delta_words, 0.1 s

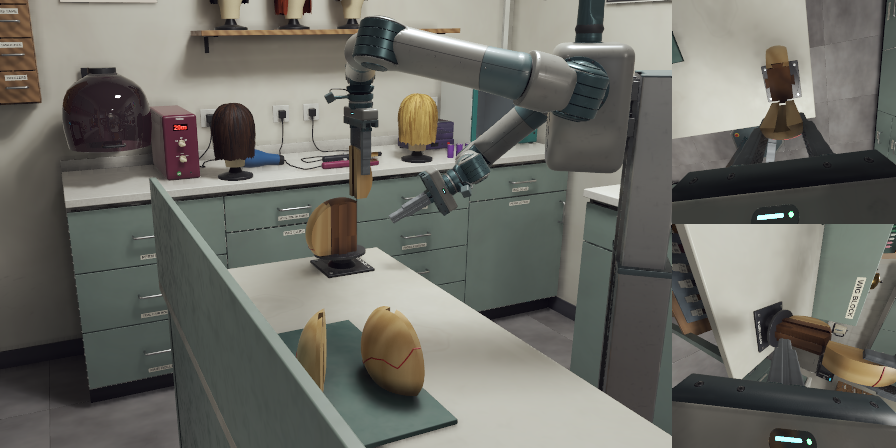R 158 494 1752, -86 50 -12, -50 -87 -7, 0. L 64 357 1764, 1 100 0, -38 1 93, 52. Base. Camera 635, 0 28 96, 100 1 0

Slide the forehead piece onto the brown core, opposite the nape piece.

R right 0 L down 6 close 11 B500500500
